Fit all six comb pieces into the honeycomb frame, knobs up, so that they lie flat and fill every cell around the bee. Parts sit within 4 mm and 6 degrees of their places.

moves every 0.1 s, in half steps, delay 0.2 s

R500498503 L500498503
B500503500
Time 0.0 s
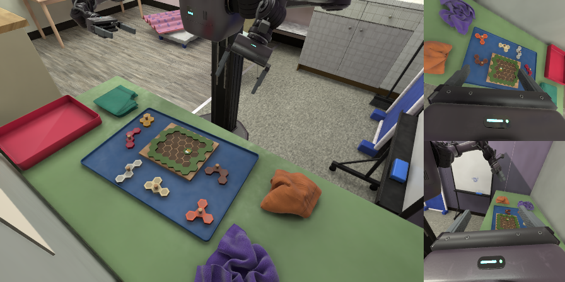C546 R415589478587512452455479413110e379580592 L516596402456575451412473539110e607555479

B500512500
B501524500
R510498497 B501535501
B501544501
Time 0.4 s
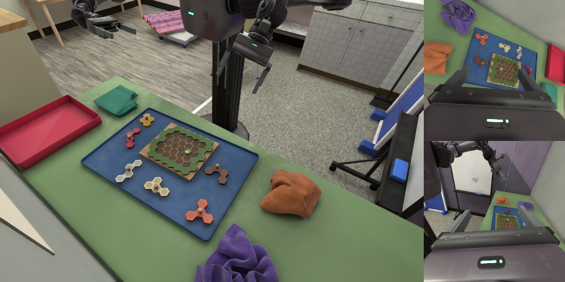C546 R416589477587511452455479413110e380580590 L518596401456575451412474539110e609555477

B501551501
B502555501
B502556501
L500498503 B502556501
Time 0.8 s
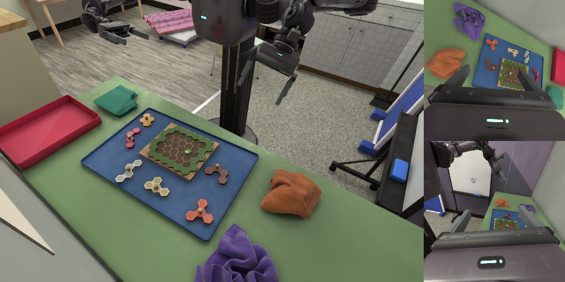C546 R433589463587512452455479413110e394580578 L535596386456575451412473538110e623555466

B502553500
B501548500
B501540501
B501530501
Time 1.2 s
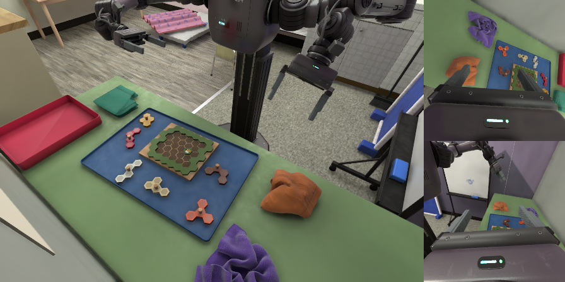C546 R452589446587512452455479413110e412580562 L553596370456575451412473538110e642555449

B500519500
B500508500
R495500507
hold
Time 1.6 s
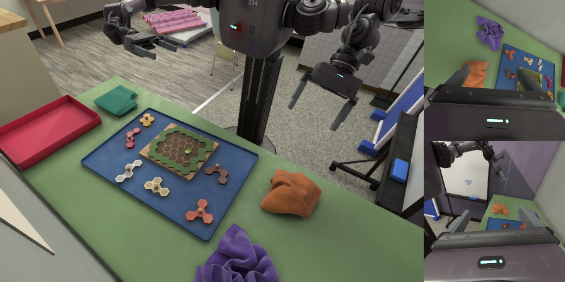C546 R461589438587512453456479413110e423580552 L563597362456575451412473538110e652555440

hold
hold
hold
hold
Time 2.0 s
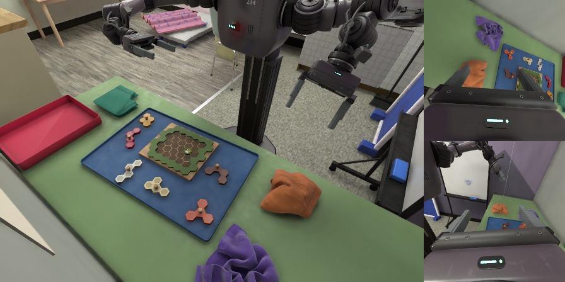C546 R460589439587512453455479413110e423580552 L562596363456575451412473538110e652555440

hold
hold
R498502504500502500460
R497508503501504502460
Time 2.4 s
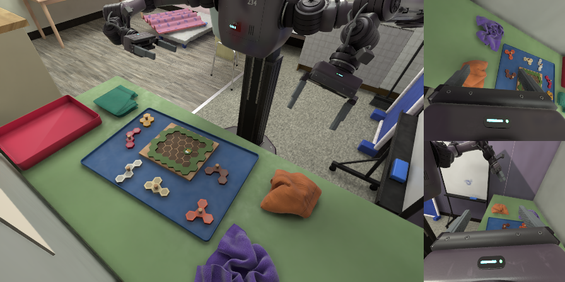C546 R460589439587512453456479413110e423580552 L562596363456575451412473538110e653555440

R493520504504510505460
R485536507509520508460
R476554512515530511460
R469568513516536513460
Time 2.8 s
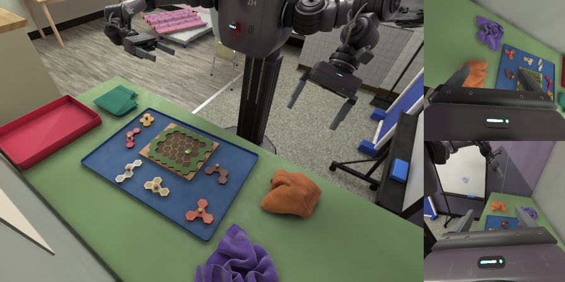C546 R459593439584515448451480415086e424580554 L562596363456575451412473538110e653555440

R465578514519540513472
R465582514521544513500
R463582515523544512500
R462582516523544509500
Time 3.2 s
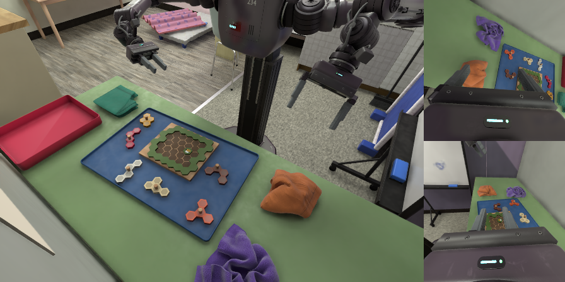C546 R452609441564531430430486430036e427578565 L562596363456575451412473538110e653555440

R463584518525546508500
R461584519525546505500
R461582519524546504500
R463582521525546502500
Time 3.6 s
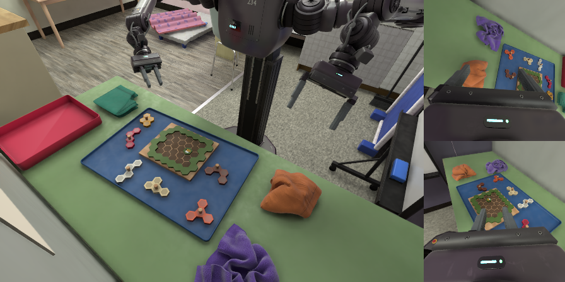C546 R444627445535548420411491455036e431575574 L562596363456575451412473538110e653555440

R461580522526546500500
R462580523526546500500
R465578524524544498500
R469572523522542495500
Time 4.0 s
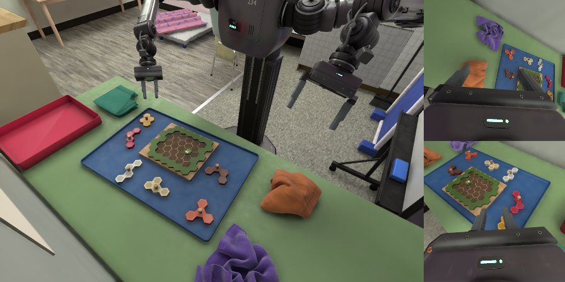C546 R435646449508563423401497488036e431576575 L562596363456575451412473538110e653555440

R474560519519534495500
R480544514513526497500
R489524509507516499500
R497510505504508499500
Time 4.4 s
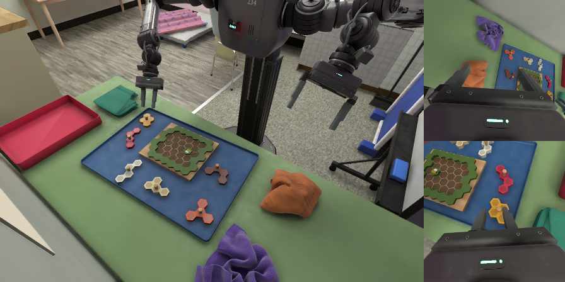C546 R428660453489575434401500516036e430581571 L562596363456575451412473538110e653555440

R498502504
hold
hold
hold
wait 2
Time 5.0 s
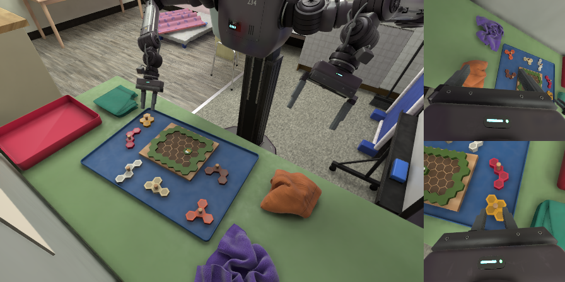C546 R428663454486577437402500521036e430583569 L562596363456575451412473538110e653555440

hold
R500502500
R498508494
R496520485
R494530477e493522469
R492530478
R495522481498500501464
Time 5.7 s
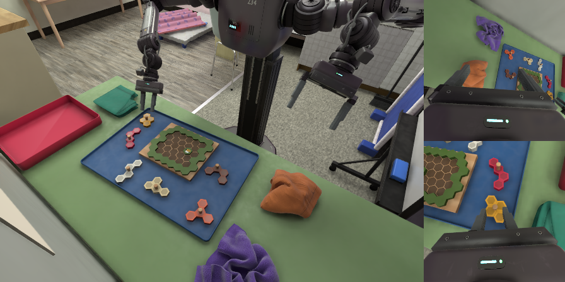C546 R427665452486577437402500521036e430585568 L562596363456575451412473538110e653555440

R497514490
R499506496
hold
hold
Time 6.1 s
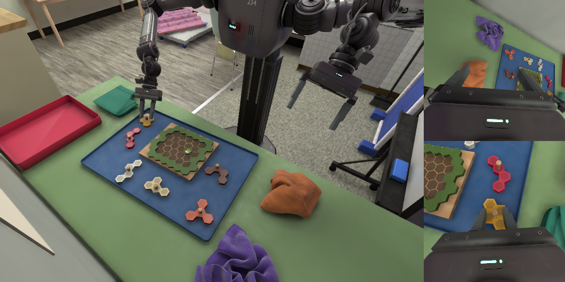C546 R425671448486576437402500521029e429589563 L562596363456575451412473538110e653555440

hold
hold
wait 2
R500492503 L504502502500500500460
R501482502 L507506499499498498460
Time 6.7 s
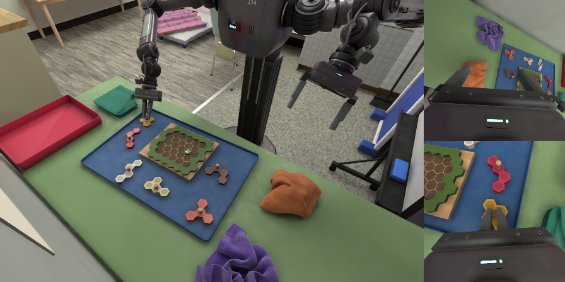C546 R425671448486576437402500521011e429589563 L562596363456575451412473538110e653555440

R502462499 L521520493498494494460
R503448495500498500500 L533536486498490491460
R517448483500496500500 L547552479498484488460
R529454469500496500500 L559564474497480484460
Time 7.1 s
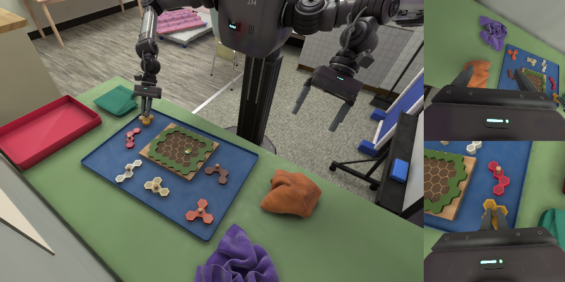C546 R425665447486576437402500521011e428588563 L565600361460576449410476536086e653554441

R543470449502492499500 L565574472498480481472
R556484433500490500500 L568578470499480483500
R563494425500488500500 L567576471500480484500
R569498423500488500500 L562570475502480483500
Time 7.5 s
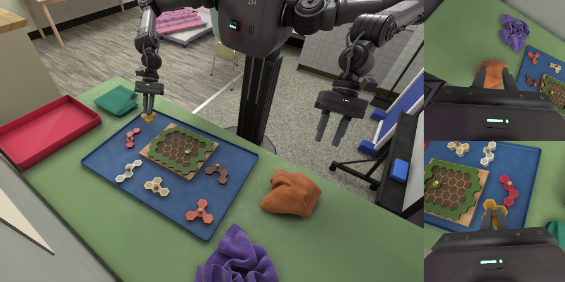C546 R433657438490576436401500516011e427588558 L578615355477579443403488523036e652552441

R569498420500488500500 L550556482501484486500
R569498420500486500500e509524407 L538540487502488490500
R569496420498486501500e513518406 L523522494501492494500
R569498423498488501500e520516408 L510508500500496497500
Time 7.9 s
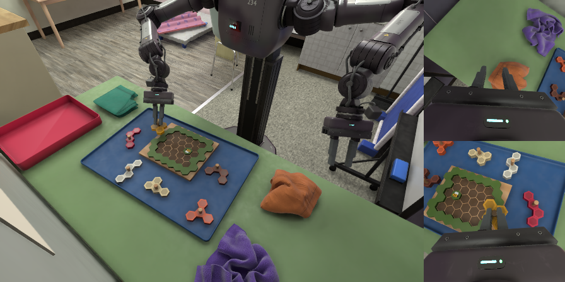C546 R447657420496577436400500507011e427597540 L590629349493581442400498510036e650552436

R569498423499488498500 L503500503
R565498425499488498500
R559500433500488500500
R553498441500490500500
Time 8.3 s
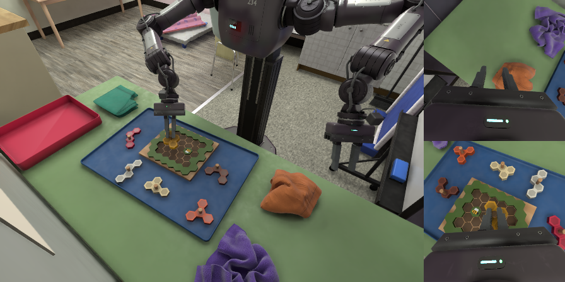C546 R462657402502576436400500497011e430600519 L593632348496582443400500507036e650552435

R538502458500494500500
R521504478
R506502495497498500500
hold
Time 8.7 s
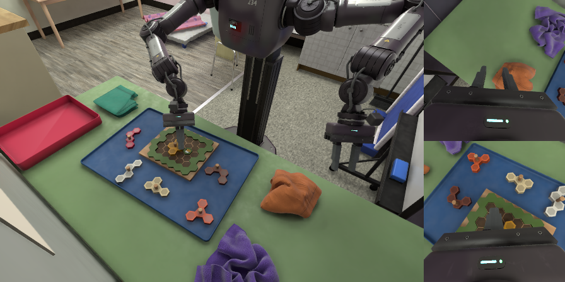C546 R472658389506577436400500491000e437601505 L593632348496582443400500507036e650552435

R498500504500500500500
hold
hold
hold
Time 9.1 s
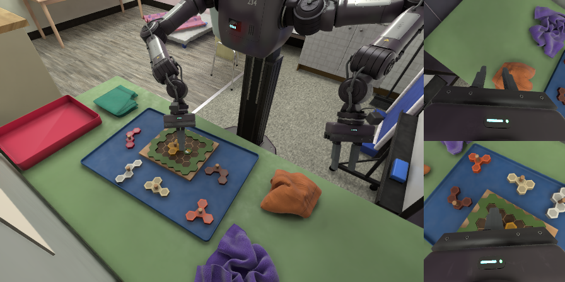C546 R473658389506576436400500490000e437601504 L592631348496582443400500507036e650552435

R498496507500502500536
R496494514500504500500
R490492529497508500500
R484490547497512500500
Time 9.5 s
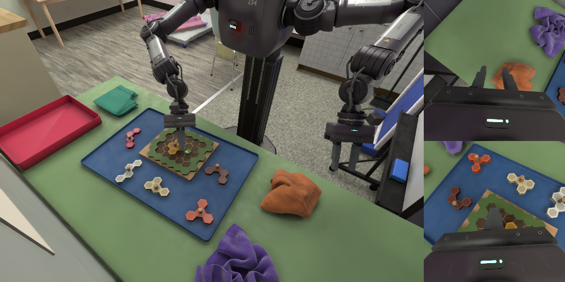C546 R472658390505577436400500491000e437601504 L592632348496582443400500507036e650552435

R477494563499518498500
R475500570499522498500
R475510564498520501500
R481516552498516501500
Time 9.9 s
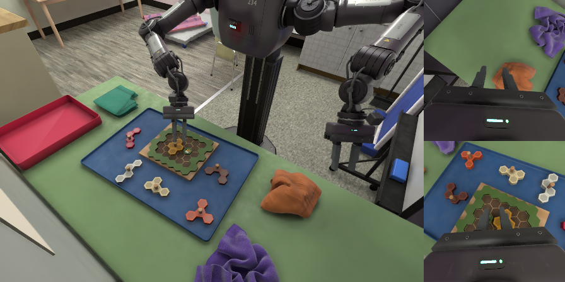C546 R469657401499576435400500502029e434602513 L592632348496582443400500507036e650552435

R490514535500510500500
R494508518500504500500
hold
hold
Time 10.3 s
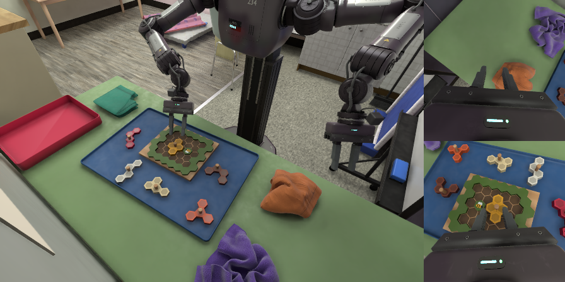C546 R465659410492575435401500513036e431603523 L592632348496582443400500507036e650552435

R500498503
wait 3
R499504498
R496510493
R496520485
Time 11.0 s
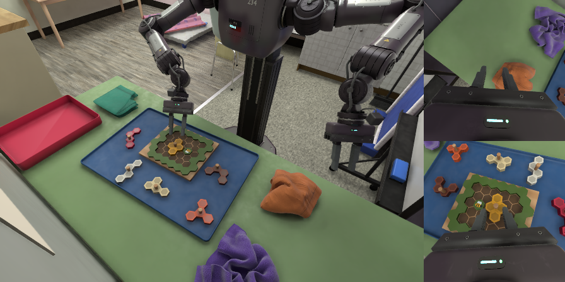C546 R465660410491575435401500513036e431603523 L592632348496582443400500507036e650552435

R494526477499502498500
R494528477
R494524484498500501464
R497514490498500501500
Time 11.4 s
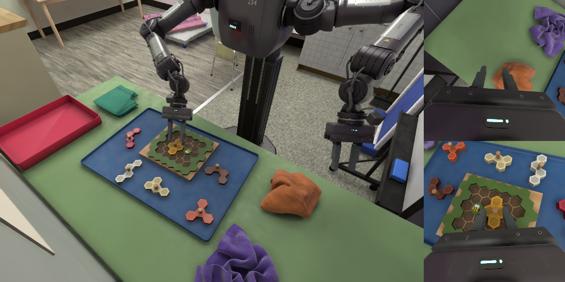C546 R464665406491575434401501514036e433605521 L592632348496582443400500507036e650552435

R497504497
R498500501
hold
hold
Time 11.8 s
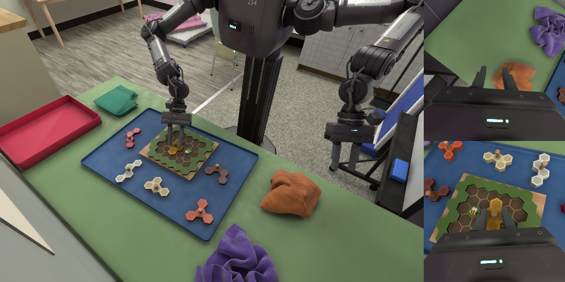C546 R463668403491575434401500514025e434606519 L592632348496582443400500507036e650552435

hold
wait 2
R500492503 L500498503500502500500
R501482502 L500498503500504500500
R502464499500496500500 L500498503502510499500
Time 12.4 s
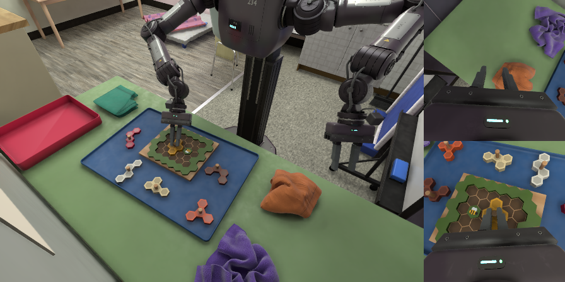C546 R463668403491575434401500514011e434606519 L592632348496582443400500507036e650552435

R503452497500492500500 L498498504503518500500
R506456492500486500500 L497498505504526499500
R510468487500478500500 L497498505506532498500
R514484483500470500500 L495500507507534499500
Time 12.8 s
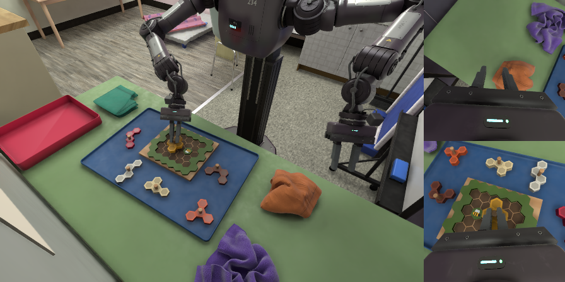C546 R463661403493575434401500511011e433604518 L592632348491583444401500515036e650551436

R516494479500466500500 L495500507507536499500
R518498478499464498500 L497498505507538496500
R519496479499464498500 L497498505506538495500
R518498480500464500500 L496498508505536496500
